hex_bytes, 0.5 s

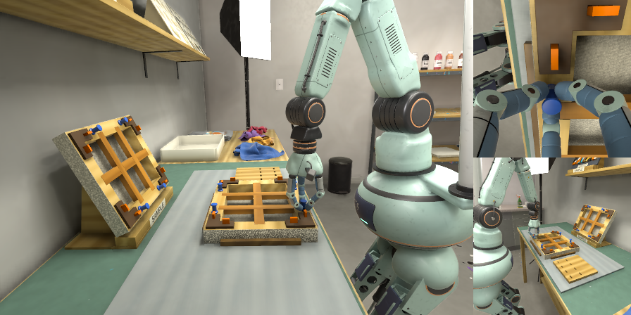R 169 328 709, 0 100 0, -84 0 54, 8, tips 0 -12 147, 10 6 147, -11 5 147. Base. Camera 398, -1 26 97, 100 4 0

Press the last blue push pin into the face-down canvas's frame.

8038018C8800800800FFF80080080080D8067FC7FB80D7FE800800800
